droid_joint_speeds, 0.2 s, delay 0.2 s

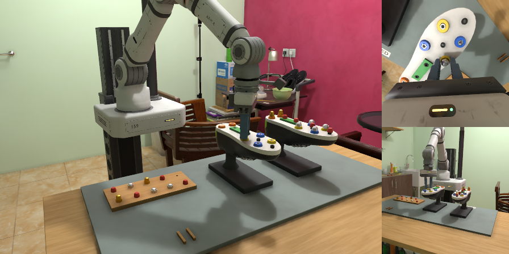R joints -10 39 87 1 54 149, 651 106 183, -1 1 -100, 65 -76 -1, 22. Torso joints 541. Base. Camera 1236 -423 445, -82 49 -30, 52 85 -2

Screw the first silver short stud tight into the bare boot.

[0.01, 0.00, 0.01, 0.02, -0.03, -2.06, 0.80, 0.000, 0.000, 0.000, 0.00]
